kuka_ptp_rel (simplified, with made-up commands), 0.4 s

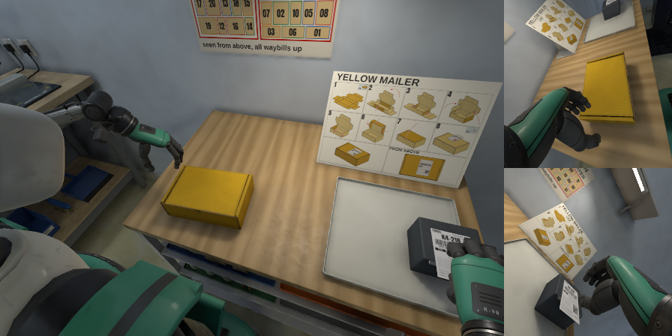R joints 106 143 -104 123 136 -12 -73, 353 -576 943, 61 -25 -75, 79 10 60, 26, tips 15 26 124, 21 67 125, 4 67 125, -13 68 122, -27 70 109. L joints 94 64 -79 123 94 -65 4, 433 122 919, -15 4 -99, -56 82 12, 55, tips 15 -12 124, 21 -82 125, 4 -82 125, -12 -83 122, -28 -85 109. Torso joints 190. Base. Camera 102 -327 1392, 61 30 -73, 35 -93 -9

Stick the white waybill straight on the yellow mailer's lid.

R: PTP_REL {A1 3.71, A2 2.60, A3 -1.97, A4 -2.68, A5 -2.06, A6 2.74, A7 -1.00}
R: GRIP(26.4)
L: PTP_REL {A1 0.00, A2 -0.05, A3 -0.02, A4 -0.06, A5 0.00, A6 0.00, A7 -0.02}
L: GRIP(55.3)
